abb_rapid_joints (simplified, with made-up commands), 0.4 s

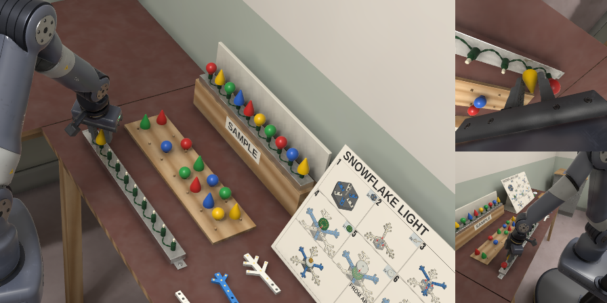R joints -44 34 103 9 25 -19, 375 326 854, 17 26 -95, -83 56 0, 27. Torso joints 461. Camera 72 -1093 2113, 31 68 -66, 94 -32 11
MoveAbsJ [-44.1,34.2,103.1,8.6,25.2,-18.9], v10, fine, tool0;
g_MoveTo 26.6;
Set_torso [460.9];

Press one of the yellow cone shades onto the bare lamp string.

MoveAbsJ [-44.1,35.9,103.4,9.2,23.8,-19.5], v30, fine, tool0;
g_MoveTo 0.3;
Set_torso [459.3];
